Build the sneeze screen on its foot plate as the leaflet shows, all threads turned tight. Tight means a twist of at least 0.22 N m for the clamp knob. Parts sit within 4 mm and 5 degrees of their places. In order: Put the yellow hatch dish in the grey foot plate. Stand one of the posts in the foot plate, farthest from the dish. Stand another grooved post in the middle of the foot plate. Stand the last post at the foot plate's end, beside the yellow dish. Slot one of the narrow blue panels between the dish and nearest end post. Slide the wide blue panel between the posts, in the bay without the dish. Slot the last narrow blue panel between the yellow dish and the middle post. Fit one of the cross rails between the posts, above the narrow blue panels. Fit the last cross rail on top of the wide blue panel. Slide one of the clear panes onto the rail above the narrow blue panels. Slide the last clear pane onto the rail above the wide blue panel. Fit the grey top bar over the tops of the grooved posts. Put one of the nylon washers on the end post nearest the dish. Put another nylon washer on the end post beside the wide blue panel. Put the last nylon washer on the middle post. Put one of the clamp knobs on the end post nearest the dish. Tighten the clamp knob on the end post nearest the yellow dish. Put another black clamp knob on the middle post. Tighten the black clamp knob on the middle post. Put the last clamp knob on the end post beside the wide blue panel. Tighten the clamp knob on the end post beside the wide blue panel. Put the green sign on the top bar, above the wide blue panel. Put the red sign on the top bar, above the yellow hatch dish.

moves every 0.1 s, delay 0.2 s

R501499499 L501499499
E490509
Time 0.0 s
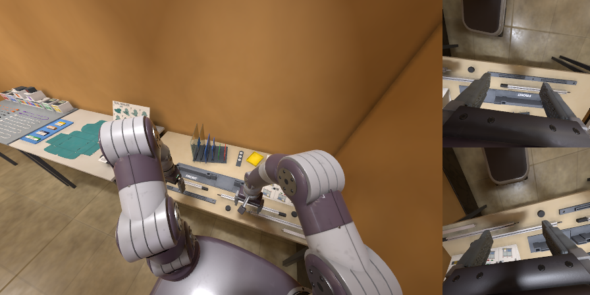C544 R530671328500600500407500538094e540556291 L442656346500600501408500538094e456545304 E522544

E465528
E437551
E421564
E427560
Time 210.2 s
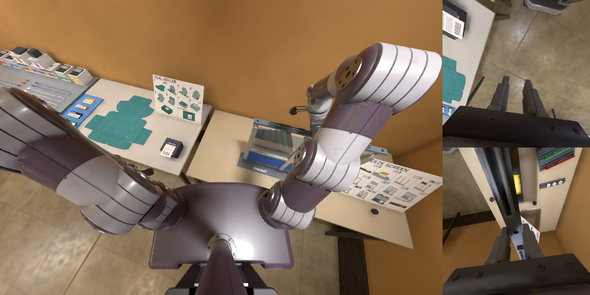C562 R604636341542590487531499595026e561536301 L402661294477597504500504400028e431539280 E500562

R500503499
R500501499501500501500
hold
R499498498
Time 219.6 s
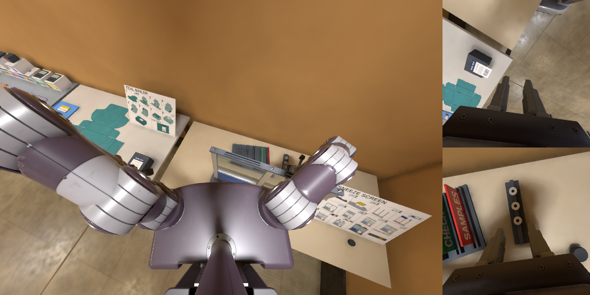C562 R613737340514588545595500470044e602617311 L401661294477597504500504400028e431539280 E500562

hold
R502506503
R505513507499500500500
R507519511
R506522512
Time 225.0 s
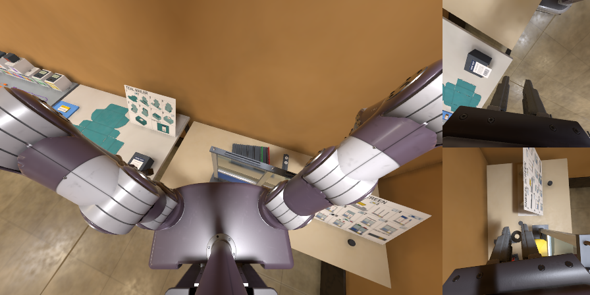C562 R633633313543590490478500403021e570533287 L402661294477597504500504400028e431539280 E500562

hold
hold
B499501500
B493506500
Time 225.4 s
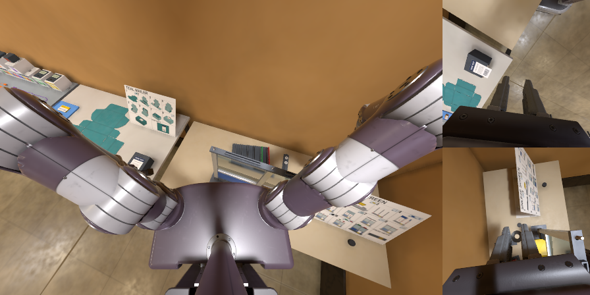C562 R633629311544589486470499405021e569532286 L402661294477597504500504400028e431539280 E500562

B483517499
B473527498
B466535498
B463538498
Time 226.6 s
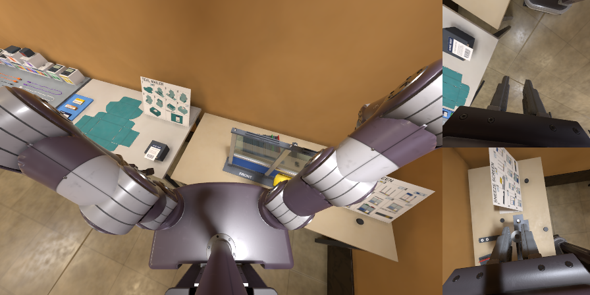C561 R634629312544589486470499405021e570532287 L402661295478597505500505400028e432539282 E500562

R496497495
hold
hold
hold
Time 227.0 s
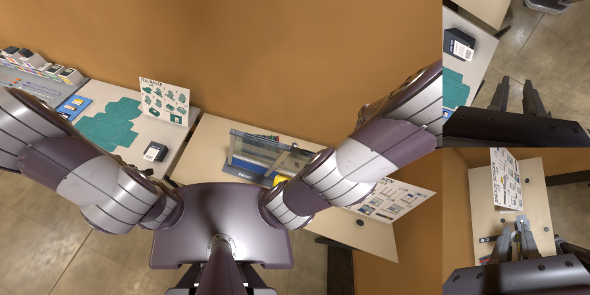C562 R633629311544589486470499405021e569532285 L402661294477597504500504400028e431539280 E500562

hold
R503502498500501500500
R506504494
R510507492500502499500
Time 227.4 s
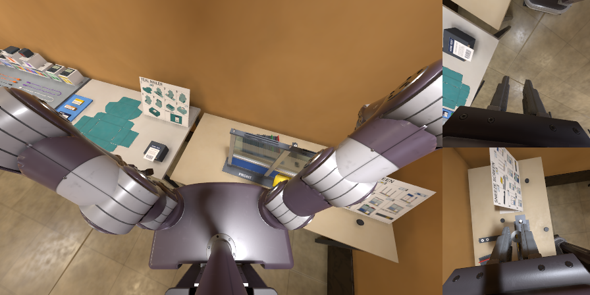C562 R633629311544589486470499405021e568532285 L401661294477597504500504400028e431539280 E500562

R511509491500503499500
R510509492
R508509494501502500500
R505507496
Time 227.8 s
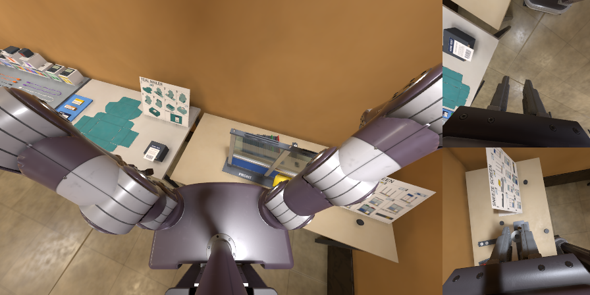C562 R636632309544589484468499405021e573534287 L402661294478597504500504400028e431539280 E500562

R502505498
R500502499
hold
hold
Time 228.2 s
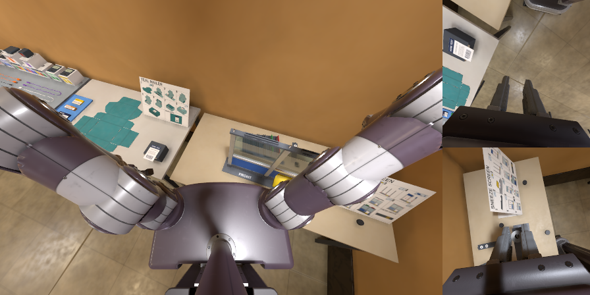C562 R639636306543589484466500406021e575535287 L402661294477597504500504400028e431539280 E500562

hold
R499501499
R499504498
R499507498
R499508499
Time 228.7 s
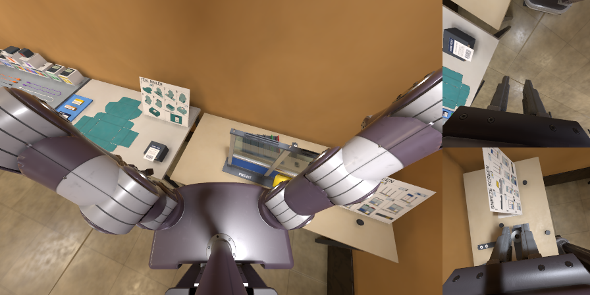C562 R639636306543589484466500406021e576535287 L402661294477597504500504400028e431539280 E500562

R499507499
R499506499
hold
hold
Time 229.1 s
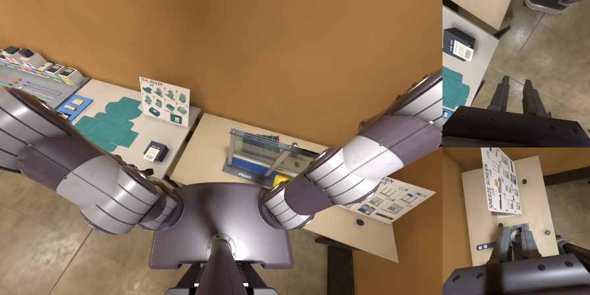C562 R639639306543589484466500406021e577536288 L402661294477597504500504400028e431539280 E500562

R499499500
hold
R500500500500500500517
hold
hold
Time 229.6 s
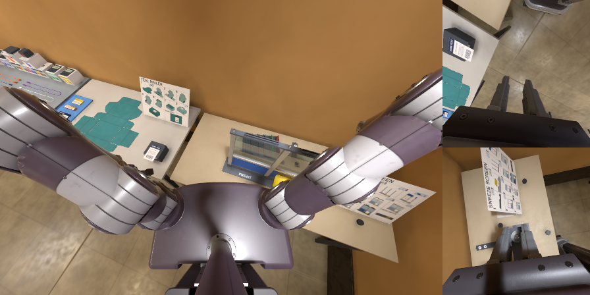C562 R639641306543589484466500406021e578537289 L402661294477597504500504400028e431539280 E500562

hold
R499497499
R499490499
R499483500
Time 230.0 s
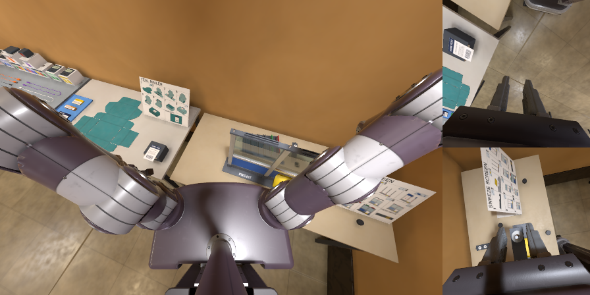C562 R639641306543589484466500406038e578537289 L402661294477597504500504400028e431539280 E500562

R499477502500499500500
R500475506500497500506
R500483515500493501500
R499495525500490501500
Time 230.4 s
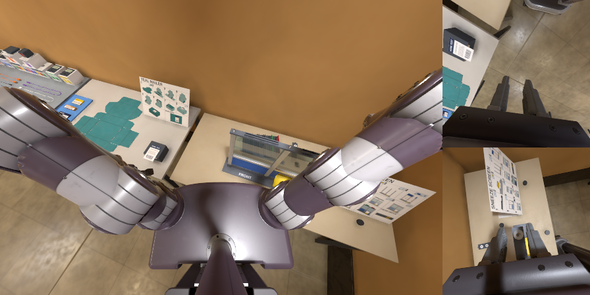C562 R639633307544589485467500406038e574534286 L402661294477597504500504400028e431539280 E500562

R499507533500486502500
R498518536500483502500
R496526534500482503500
R494531530500482503500
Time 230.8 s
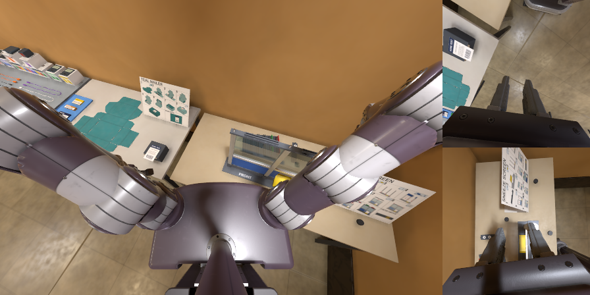C562 R639632318544590492484499401044e574534289 L402661294478597504500504400028e431539280 E500562

R492536525500483504500
R491539522501483505500
R490540520501482504500
R490541519501482504500
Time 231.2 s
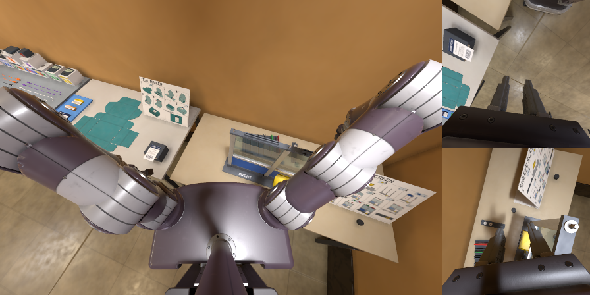C562 R636647331539592502510498401044e579541297 L402661294477597504500504400028e431539280 E500562

R489541520501482504500
R488540519501482504500
R488539519501483504500
R489538517501483503500
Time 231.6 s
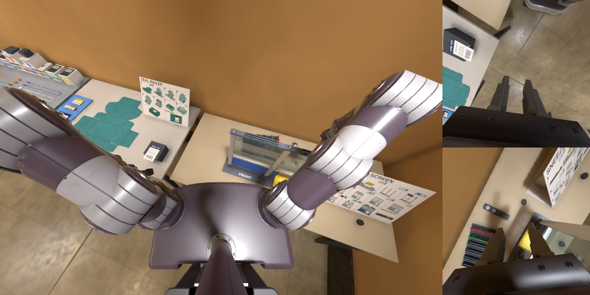C562 R632665340532594512536499407044e586551306 L402661294477597504500504400028e431539280 E500562

R490532514501486502500
R492523510501490502500
R495512505501494501500
R498503501
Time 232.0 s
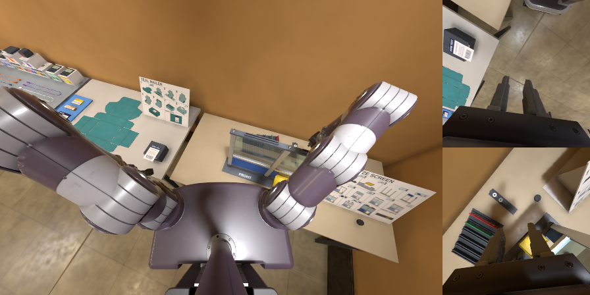C562 R627681347524595518556501417044e591563313 L401661294477597504500504400028e431539280 E500562

hold
hold
hold
hold
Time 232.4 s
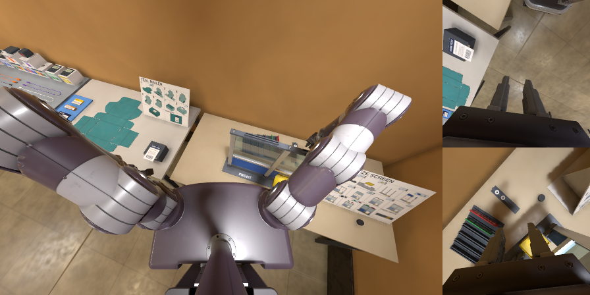C562 R627683348523595520559502419044e592565314 L402661294477597504500504400028e431539280 E500562

B502497500
B507488500
B514475500
B521464500
B527455500
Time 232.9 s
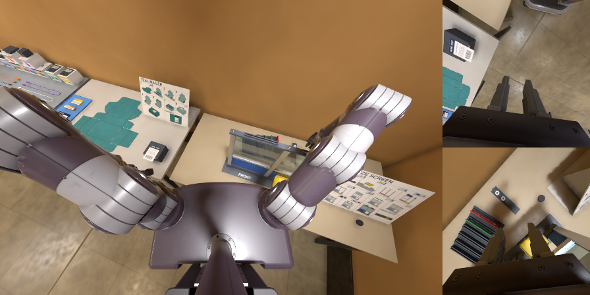C561 R628682349524595520559502419044e594565315 L402661295478597504500505400028e433539281 E500562

B529451500
B529451500
B526456500
B522463500
